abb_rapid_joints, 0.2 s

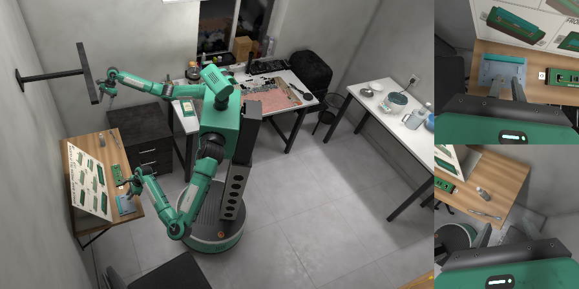R joints 58 20 -21 62 -125 94 -48, 797 -247 1013, 24 44 -87, 89 -46 1, 70. L joints 22 54 -42 125 27 -91 75, 505 328 869, 42 21 -88, 42 -91 -2, 23. Torso joints 683. Base. Camera 95 1255 2459, -3 -66 -75, -99 -8 11
T_ROB_R: MoveAbsJ [58.1,20.0,-20.8,62.0,-125.3,94.5,-48.5], vmax, fine, tool0;
T_ROB_R: g_MoveTo 69.7;
T_ROB_L: MoveAbsJ [21.9,53.9,-42.2,124.7,26.5,-91.2,74.9], vmax, fine, tool0;
T_ROB_L: g_MoveTo 23.2;
Set_torso [683.4];
Set_base [0.0,0.0,0.0];

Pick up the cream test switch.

T_ROB_R: MoveAbsJ [58.2,20.0,-20.9,61.9,-125.3,94.5,-48.5], vmax, fine, tool0;
T_ROB_L: MoveAbsJ [19.7,54.8,-42.1,124.5,24.5,-89.1,78.1], vmax, fine, tool0;
T_ROB_L: g_MoveTo 24.6;
